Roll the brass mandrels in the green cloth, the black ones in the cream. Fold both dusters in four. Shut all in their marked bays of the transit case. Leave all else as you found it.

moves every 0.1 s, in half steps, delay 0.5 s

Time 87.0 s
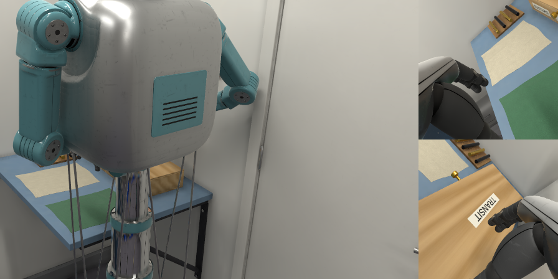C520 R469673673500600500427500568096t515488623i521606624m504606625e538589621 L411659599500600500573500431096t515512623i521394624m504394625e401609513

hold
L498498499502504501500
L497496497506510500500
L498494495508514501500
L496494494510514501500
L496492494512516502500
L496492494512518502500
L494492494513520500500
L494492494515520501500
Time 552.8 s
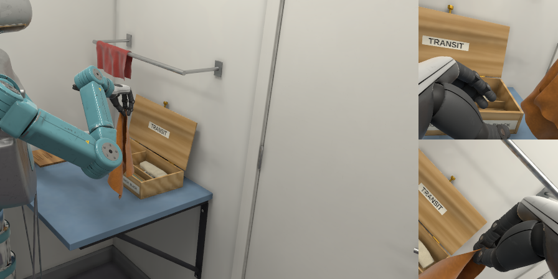C520 R438621628523593530555462574000t516540625i522550625m504547626e435628539 L407673650571554455438519424037t515479624i521428625m504428625e306616687

R499500502500478500500 L496498492496492499500
R499500504500478500500 L496500492494490500500
R499500504500478500500 L496500492494490500500
R499500504500476500500 L496500492494490500500
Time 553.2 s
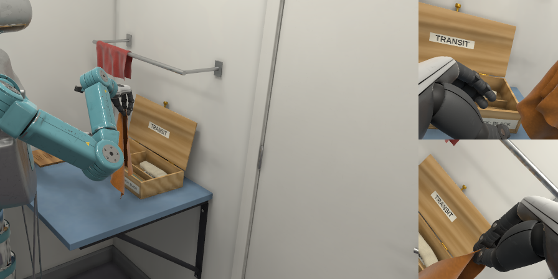C520 R437621628519593533544462581000t515540625i522549625m504547626e436628536 L406673649574552457442515420037t515479624i521428625m504428625e306618687

R499498502500476500500 L495500490494492500500
R499498502502478501500 L495500490496492501500
R499500502502478501500 L496500492496490501500
R499502504500478500500 L496500492494490500500
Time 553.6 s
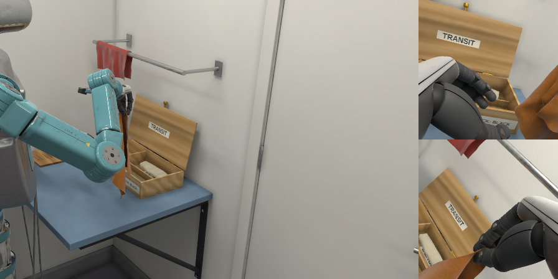C520 R437621629512593535531463587000t515540625i522549625m504547626e438627533 L406672647577550460448512416037t515479624i521428625m504428625e306620686

R499500504500478500500 L496500492494492500500e492516487
R499500504500478500500 L496498492496492499500
R499500502500478500500 L496498492496492499500
R499500502500478500500 L498500493496492501500e494518487
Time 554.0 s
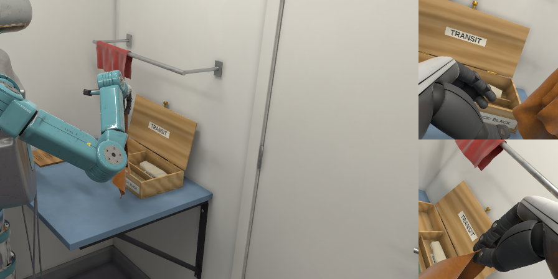C520 R436620629506593537515462591000t515540625i522549625m504547626e440625530 L405672646579549463454509412037t515479624i521428625m504428625e307622684

R501500504500478500500 L498500493496494501500
R499500504500480500500 L496500494496494499500e492516487
R499498504500482500500 L498500495496494499500e492516487
R499500502500482500500 L498500495496494501500e492514487
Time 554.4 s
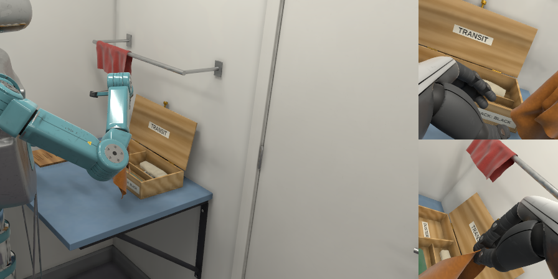C520 R436620630500593538500462593000t515540625i522549625m504547626e441623529 L404672644582547467460505409037t515479624i521428625m504428625e306626682

R499500502500482500500 L498500495497494501500
R499500502500484500500
R499500502500486500500m500494496
R499500504500488500500
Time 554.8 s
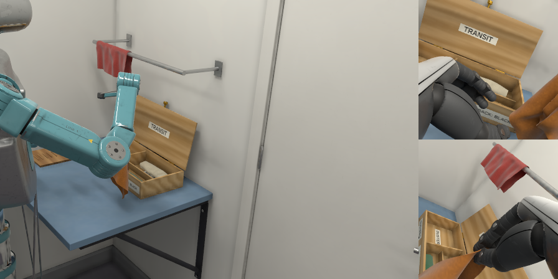C520 R435621631494593537485462591000t515540625i522549625m504547626e442622530 L404672643584546470465502407037t515479624i521428625m504428625e305629679

R499500502500488500500
hold
R500500500
hold
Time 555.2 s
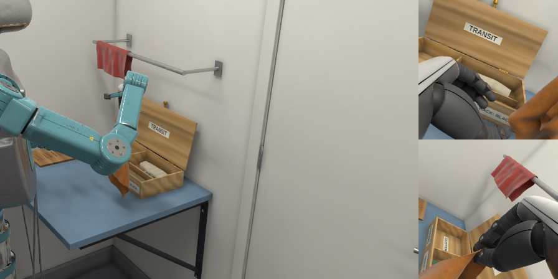C520 R435620631489593536473462589000t515540625i522549625m504547626e442620532 L403672642584546472468500405037t515479624i521428625m504428625e304631677

hold
hold
hold
hold
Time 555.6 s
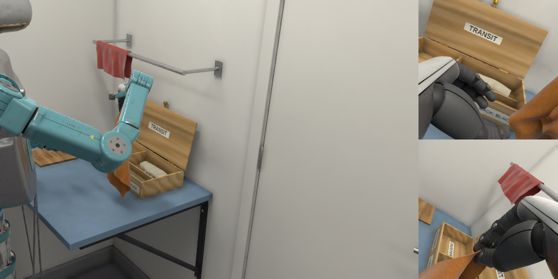C520 R435620632487593535466462586000t514540625i522549625m503547626e442619533 L403672642584546472468500405037t515479624i521428625m504428625e304631677

hold
hold
hold
hold
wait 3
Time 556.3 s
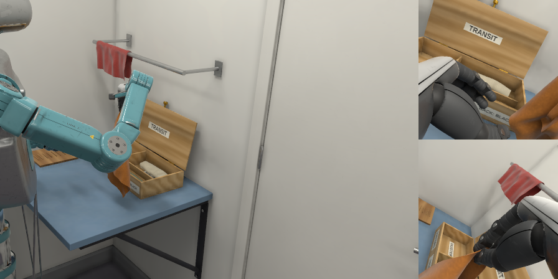C520 R435620632487593535466462586000t514540625i522549625m503547626e442619533 L403672642584546472468500405037t515479624i521428625m504428625e304631677

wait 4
L504494499
L511490500
L515488499
L516486497
L517484495
L518486496
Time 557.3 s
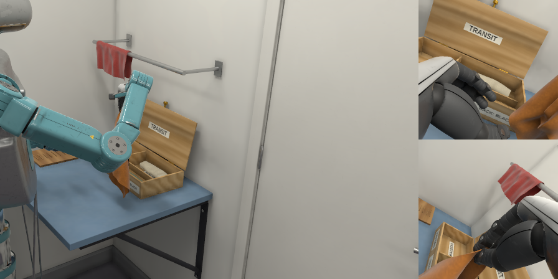C520 R435620632487593535466462586000t514540625i522549625m503547626e442619533 L403672642584546472468500405037t515479624i521428625m504428625e304631677

L518486496
L519486494
L520486492
L522488491
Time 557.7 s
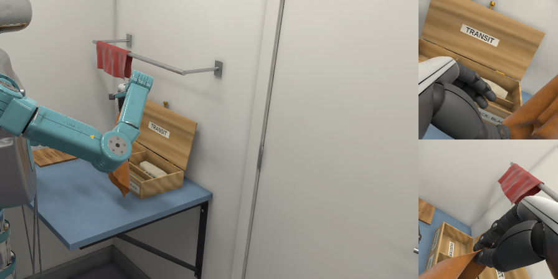C520 R435620632487593535466462586000t514540625i522549625m503547626e442619533 L406669641584545472468500405037t515479624i521428625m504428625e306632677

L522490491
L520492490
L519492488
L518494485
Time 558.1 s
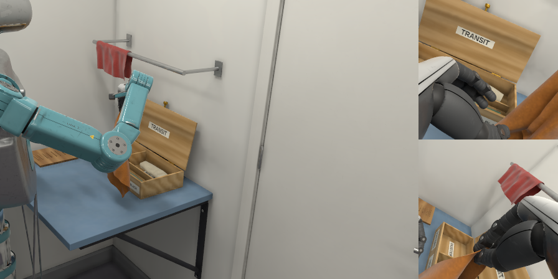C520 R435620632487593535466462586000t514540625i522549625m503547626e442619533 L410666640584546472468500405037t515479624i521428625m504428625e309633677

L517498487
L517500487
L516500484
L517500483
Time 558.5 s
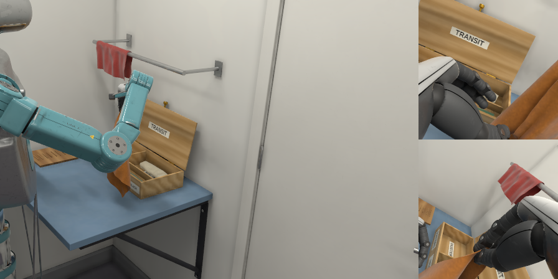C520 R435620632487593535466462586000t514540625i522549625m503547626e442619533 L415664638584546472468500405037t515479624i521428625m504428625e313636675

L516500484
L515500486
L514500486e520506492
L513502488
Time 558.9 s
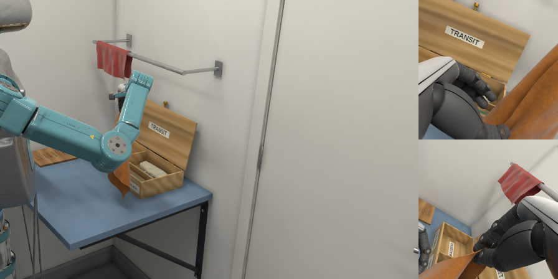C520 R435620632487593535466462586000t514540625i522549625m503547626e442619533 L419663635584546472468500405037t515479624i521428625m504428625e317639673

L513502488
L510502489
hold
hold
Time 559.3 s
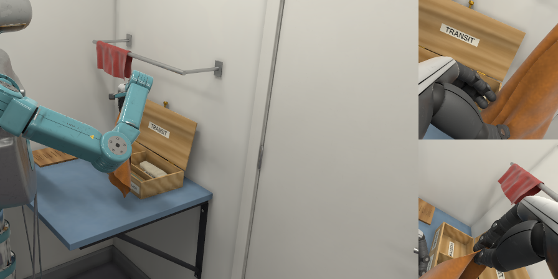C520 R435620632487593535466462586000t514540625i522549625m503547626e442619533 L422663632584546472468500405037t515479624i521428625m504428625e321641670

L500500500
hold
hold
hold
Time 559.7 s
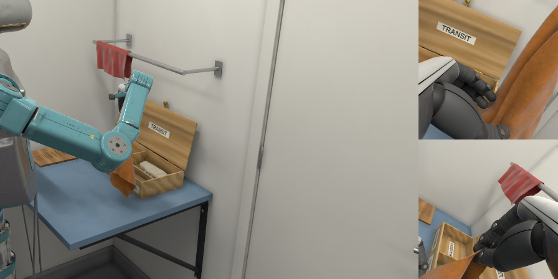C520 R435620632487593535466462586000t514540625i522549625m503547626e442619533 L425663629584545472468500405037t515479624i521428625m504428625e324643668

hold
hold
hold
hold
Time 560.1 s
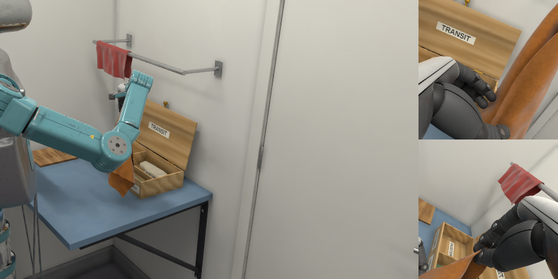C520 R435620632487593535466462586000t514540625i522549625m503547626e442619533 L425663629584546472468500405037t515479624i521428625m504428625e324643668

hold
hold
L496500505
L491500507
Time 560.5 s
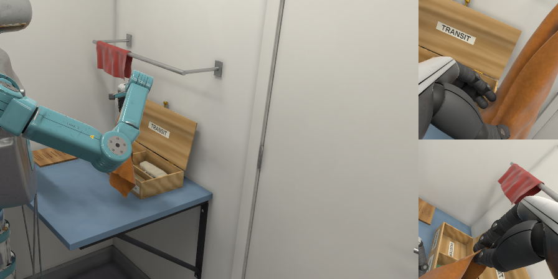C520 R435620632487593535466462586000t514540625i522549625m503547626e442619533 L425663629584546472468500405037t515479624i521428625m504428625e324643668

L488500511
L488500511
L488500511
L486500510
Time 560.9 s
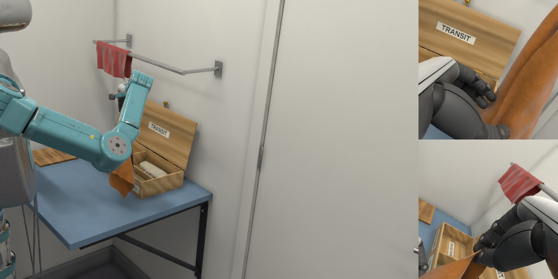C520 R435620632487593535466462586000t514540625i522549625m503547626e442619533 L425663629584546472468500405037t515479624i521428625m504428625e324643668

L485500512
L486500510
L487502508
L487502506
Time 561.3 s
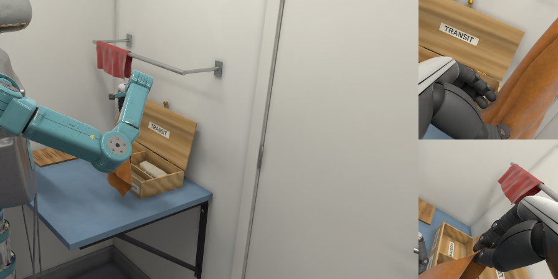C520 R435620632487593535466462586000t514540625i522549625m503547626e442619533 L422664631584546472468500405037t515479624i521428625m504428625e322642670

L490500505
L490500503
L489502500e494494506
L486502497e494494506
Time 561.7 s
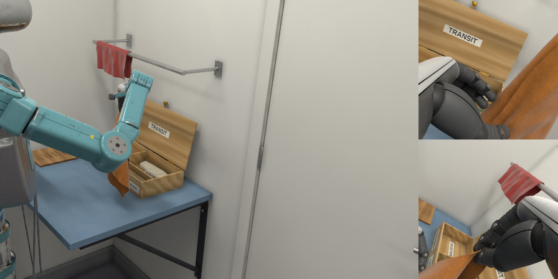C520 R435620632487593535466462586000t514540625i522549625m503547626e442619533 L419663634584545472468500405037t515479624i521428625m504428625e318640671

L487502495
L487502493
L488502492
L490502492
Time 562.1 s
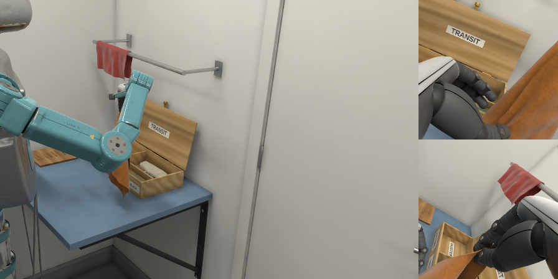C520 R435620632487593535466462586000t514540625i522549625m503547626e442619533 L417664635584546472468500405037t515479624i521428625m504428625e316639672

hold
hold
L500500500
hold
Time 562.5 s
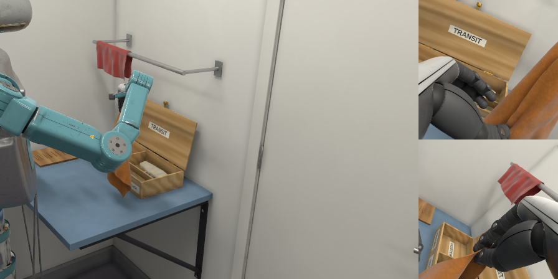C520 R435620632487593535466462586000t514540625i522549625m503547626e442619533 L414664633584546472468500405037t515479624i521428625m504428625e314638673

hold
hold
hold
hold
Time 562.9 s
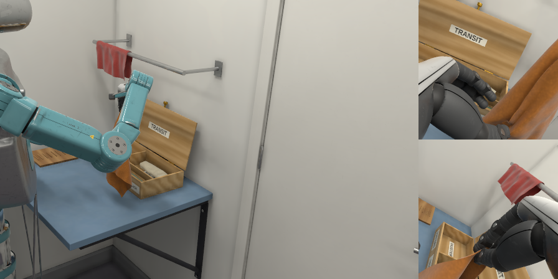C520 R435620632487593535466462586000t514540625i522549625m503547626e442619533 L413664633584546472468500405037t515479624i521428625m504428625e314639672

hold
hold
hold
hold
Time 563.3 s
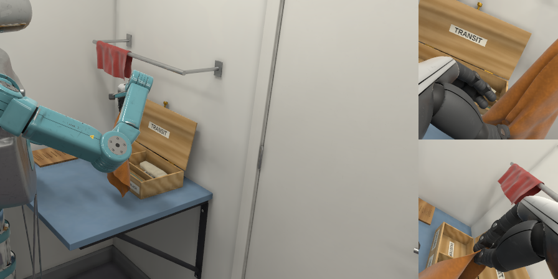C520 R435620632487593535466462586000t514540625i522549625m503547626e442619533 L413664633584546472468500405037t515479624i521428625m504428625e313639672

L496504499497502497500t500505500i500494500m500494500
L492510497t500511500i500488500m500488500
L491512497497502497500t500515500i500485500m500485500
L492512497495502496500
L492514499495502496500
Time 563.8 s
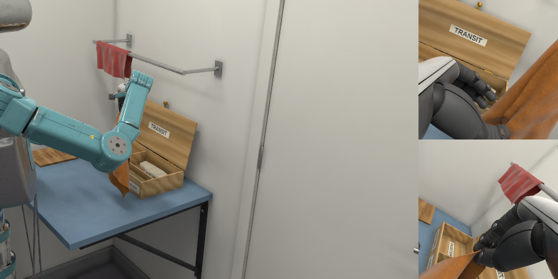C520 R435620632487593535466462586000t514540625i522549625m503547626e442619533 L413664633584546472468500405037t515479624i521428625m504428625e313639672

L491516497495504496500
L492514497493504495500e479504493
L494514498494504494500e476506489
L492516497494504494500e479506488
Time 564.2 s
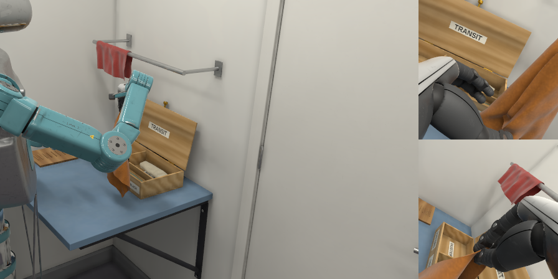C520 R435620632487593535466462586000t514540625i522549625m503547626e442619533 L411666632585543469467499406060t515490624i521415626m504415625e312639672

L493516495493504495500e482504490
L494516498493504495500e482504490
L497516497494504494500e482506485
L499514497494504494500e471514473
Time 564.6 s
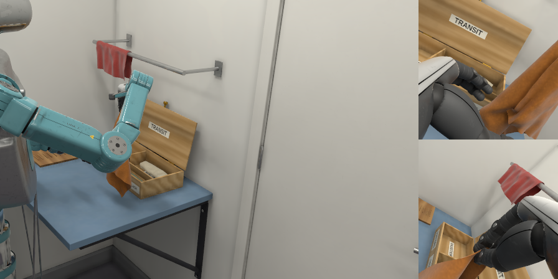C520 R435621632487593535466462586000t514540625i522549625m503547626e442619533 L410669631586538465464496407067t515495624i521412625m504412625e308639672

L499516497494504494500e461520459
L498516499495502496500e468520459
L503516497e482518466
L512516491e493522466
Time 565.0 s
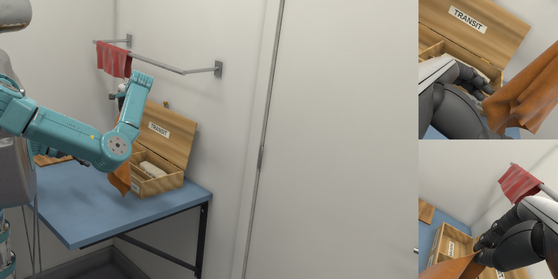C520 R435620632487593535466462586000t514540625i522549625m503547626e442619533 L409672631586533461461493408067t515495624i521412625m504412625e304640669

L517514487e499524461
L521512484e503524461
L521510484e506524460
L520506486e508520467
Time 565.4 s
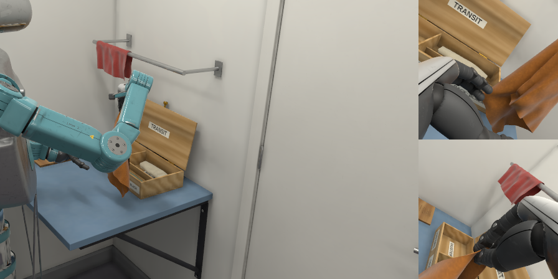C520 R435620632487593535466462586000t514540625i522549625m503547626e442619533 L408676630586528458459491409067t515495624i521412625m504412625e297643662

L519504490e509514475
L517500493e509512480
L518500496e510510482
L519500500e512510485
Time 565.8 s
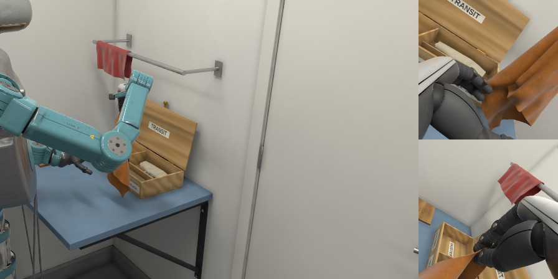C520 R435620632487593535466462586000t514540625i522549625m503547626e442619533 L412678627586528458459491409067t515495624i521412625m504412625e297648654

L520498503e511508487
L518500502e510508489
L518500504e512508489
L518500504e510506489
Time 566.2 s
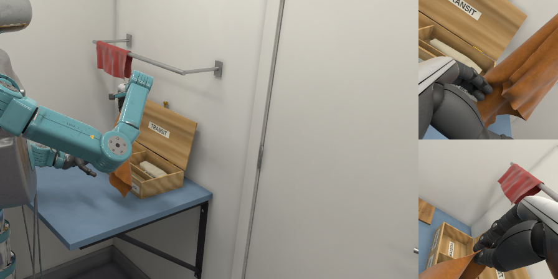C520 R435620632487593535466462586000t514540625i522549625m503547626e442619533 L416679625586528458459491409067t515495624i521412625m504412625e299652648

L516500503e508506488
hold
L502500501
hold
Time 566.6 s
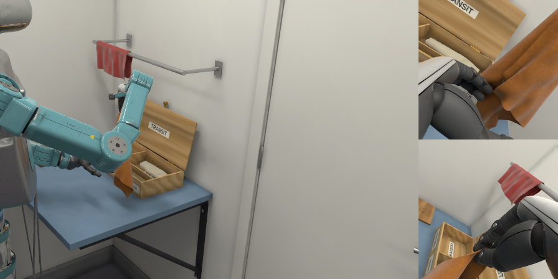C520 R435621632487593535466462586000t514540625i522549625m503547626e442619533 L421679625586528458459491409067t515495624i521412625m504412625e301654645

hold
hold
hold
hold
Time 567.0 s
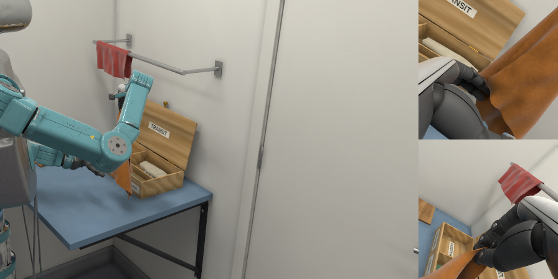C520 R435621632487593535466462586000t514540625i522549625m503547626e442619533 L423679626586528458459491409067t515495624i521412625m504412625e303655643

hold
hold
hold
hold
